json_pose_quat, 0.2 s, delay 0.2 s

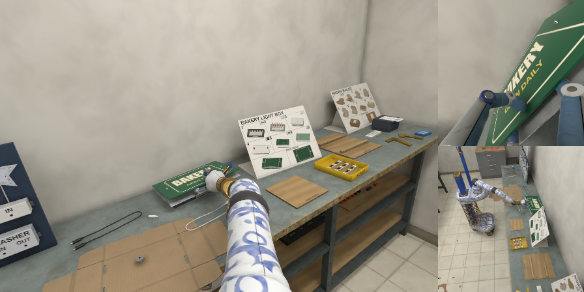R 836 -339 92, 99 4 -13, -13 0 -99, 77, tips 0 17 118, 49 36 147, -48 37 146. Base. Camera -31 65 594, 81 -47 -36, -53 -84 -10
{"arm": {"position": [0.836, -0.339, 0.092], "rotation": [0.479, -0.541, 0.522, -0.454], "gripper": 0.077, "thumb": [0.000, 0.017, 0.118], "index": [0.049, 0.036, 0.147], "middle": [-0.048, 0.037, 0.146]}, "base": [0.000, 0.000, 0.000]}

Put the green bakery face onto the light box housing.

{"arm": {"position": [0.825, -0.341, 0.091], "rotation": [0.496, -0.525, 0.508, -0.470], "gripper": 0.097, "thumb": [0.000, -0.025, 0.143], "index": [0.066, 0.040, 0.147], "middle": [-0.066, 0.041, 0.146]}}
